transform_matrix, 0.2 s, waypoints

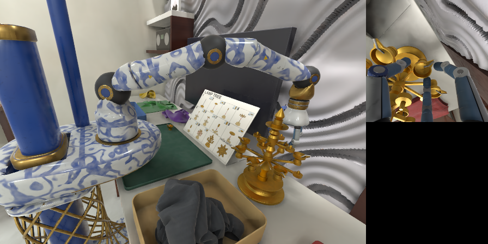R 621 -305 946, 1 -2 -100, 38 -93 3, 47, tips 0 -46 147, 21 13 147, -21 12 147. Base. Camera -2 -592 1255, 45 80 -39, 88 -48 4
matrix: 0.926 0.377 0.012 0.621 0.378 -0.926 -0.023 -0.305 0.003 0.026 -1.000 0.946; gripper: 0.047; thumb: 0.000 -0.046 0.147; index: 0.021 0.013 0.147; middle: -0.021 0.012 0.147
base: 0.000 0.000 0.000

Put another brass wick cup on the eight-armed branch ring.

matrix: 0.926 0.377 0.012 0.621 0.378 -0.926 -0.023 -0.305 0.002 0.025 -1.000 0.946; gripper: 0.044; thumb: 0.000 -0.044 0.146; index: 0.020 0.012 0.147; middle: -0.020 0.012 0.147
